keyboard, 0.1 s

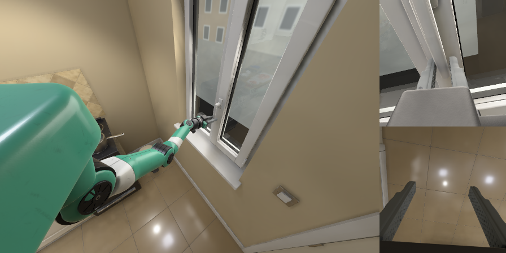R 192 878 -339, 1 100 0, -76 0 -65, 80. L 167 546 665, 76 25 60, 58 16 -80, 19. Base. Head 86 43. Camera 1860, 0 68 73, 100 0 0

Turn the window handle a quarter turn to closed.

L> z37 B 0 0 0.1
